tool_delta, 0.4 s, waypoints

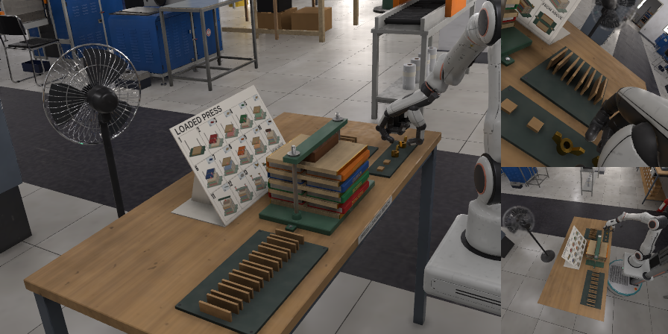R 438 721 1676, 0 100 0, -84 0 54, 23, tips 23 35 155, 24 98 156, 9 62 105, -14 57 94, -30 55 85. Base. Camera 762, -3 41 91, 100 8 0

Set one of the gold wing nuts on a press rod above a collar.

R522509517500500500499t500500500i499499500m500500500r500500499l501500499
